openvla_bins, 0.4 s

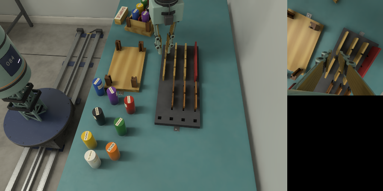R 93 -219 998, 4 57 82, 98 -16 7, 27. Camera 775, -5 -57 -82

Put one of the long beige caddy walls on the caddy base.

161 141 123 131 155 167 39
